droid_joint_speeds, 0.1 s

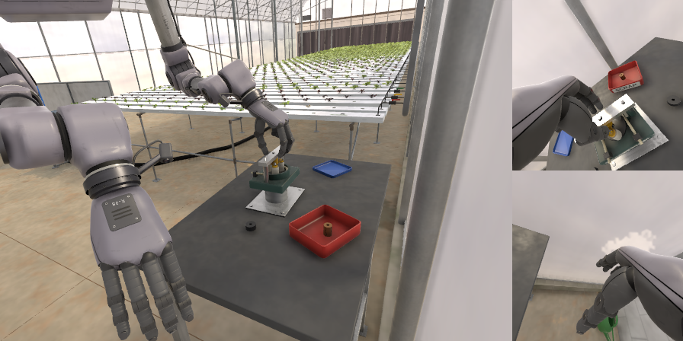R joints 29 -15 54 160 48 -168, 623 -6 134, 0 0 -100, 100 0 0, 96, tips 15 -12 123, 26 105 124, 5 106 125, -16 106 122, -40 102 103. L joints -21 14 112 -9 -59 37, 364 378 152, 1 1 -100, -90 -44 -2, 32, tips 15 -23 124, 23 -70 125, 5 -70 125, -12 -41 58, -27 -39 53. Torso joints 700. Camera 928 -34 412, -77 48 -41, 56 83 -8

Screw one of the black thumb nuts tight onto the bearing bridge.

[0.00, 0.00, 0.00, 0.00, 0.00, 0.00, 0.00, 0.000, 0.000, 0.000, 0.000, 0.000, 0.000, 0.000, 0.000, 0.000, 0.000, 0.000, 0.000, 0.000, 0.000, 0.000, -0.01, 0.08, 0.28, 0.10, -0.25, -0.05, 0.65, 0.000, -0.012, 0.006, 0.000, 0.000, 0.000, 0.000, 0.000, 0.000, 0.001, 0.001, 0.014, 0.000, 0.000, 0.000, 0.000]
